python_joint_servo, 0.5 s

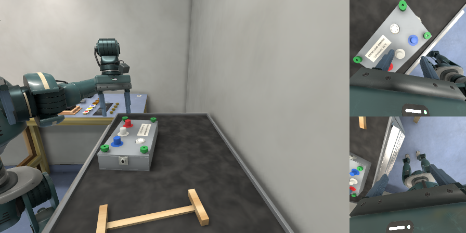R joints 126 7 -80 96 -52 98 -84, 283 52 1301, 0 0 -100, 0 -100 0, 110. L joints 88 112 -45 135 -59 103 -162, 228 380 1238, 26 -9 -96, -23 -97 3, 70. Torso joints 494. Base. Camera 778 104 1457, -65 66 -37, 70 71 3
right.servo_j([2.207, 0.114, -1.401, 1.682, -0.909, 1.704, -1.470])
right.gripper.move(0.110)
left.servo_j([1.529, 1.959, -0.784, 2.356, -1.038, 1.792, -2.836])
left.gripper.move(0.070)
torso.move(0.494)
base.move(0.000, 0.000, 0.000)

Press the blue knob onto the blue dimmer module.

right.servo_j([2.207, 0.114, -1.401, 1.684, -0.909, 1.703, -1.469])
left.servo_j([1.587, 2.052, -0.786, 2.341, -0.995, 1.808, -2.922])
